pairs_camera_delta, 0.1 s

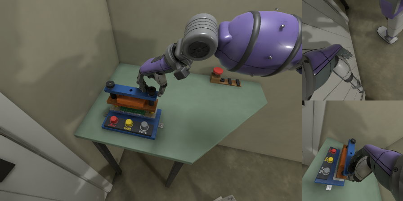R 4 -33 461, 1 64 77, -87 -37 32, 37, tips 15 21 125, 24 73 125, 6 73 126, -10 40 66. L -299 784 523, -4 98 17, 23 18 -96, 96, tips 15 12 123, 21 -106 124, 4 -106 125, -13 -107 122. Base. Head -12 50. Camera 1308, 0 -64 -77

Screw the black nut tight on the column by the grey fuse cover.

R: position x=-1 y=-3 z=+0 rotation rx=+0.0 ry=-10.4 rz=-11.5 grip=-1 thumb thumb_x=+0 thumb_y=+0 thumb_z=+0 index index_x=+0 index_y=+0 index_z=+0 middle middle_x=+0 middle_y=+0 middle_z=+0 ring ring_x=+0 ring_y=+0 ring_z=+0 | L: position x=+0 y=+0 z=+0 | base forward=+0 left=+0 turn_left=+0.0
